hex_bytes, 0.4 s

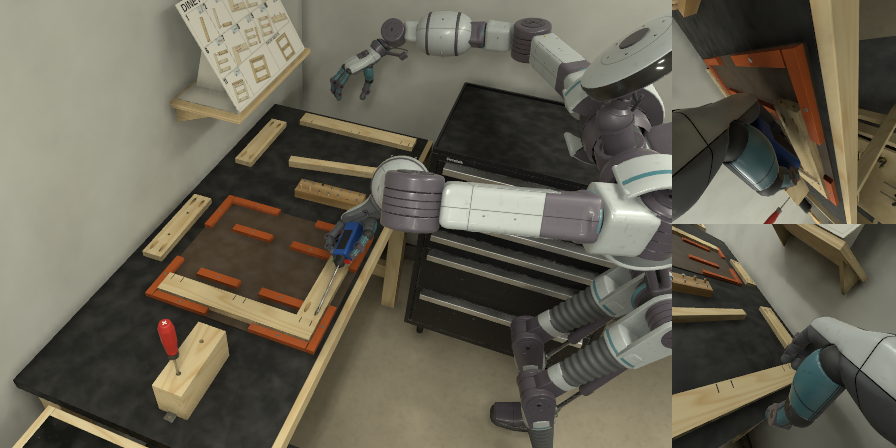R 82 1031 1840, -18 98 -7, -92 -20 -34, 72, tips 22 12 153, 29 105 155, 6 104 155. L 54 1085 1109, -36 26 -89, 76 -48 -45, 35, tips 25 -31 153, 29 -87 155, 6 -85 154. Base. Camera 1154, 2 66 75, 100 -3 0

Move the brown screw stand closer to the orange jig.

8008008008008008006478008008008008008008008008007EE7F8812800800800D49800800800800800800800800800800800800
